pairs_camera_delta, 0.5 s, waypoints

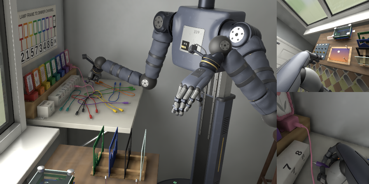R -321 -59 1957, -52 78 34, 10 -33 94, 1, tips 18 35 106, 18 56 108, 6 45 64, -10 43 57, -22 42 52. L 165 49 1030, -5 94 34, 79 -17 59, 96, tips 15 12 123, 21 -106 124, 4 -106 125, -13 -107 122, -28 -104 102. Base. Camera 646, 5 -94 -34

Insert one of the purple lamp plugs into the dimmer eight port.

R: position x=+23 y=+10 z=+6 rotation rx=+0.5 ry=-0.3 rz=+1.1 grip=-1 thumb thumb_x=+1 thumb_y=+5 thumb_z=-2 index index_x=+1 index_y=-5 index_z=-2 middle middle_x=+0 middle_y=+0 middle_z=+0 ring ring_x=+0 ring_y=+0 ring_z=+0 little little_x=+0 little_y=+0 little_z=+0 | L: position x=+0 y=+0 z=+0 | base forward=+0 left=+0 turn_left=+0.0
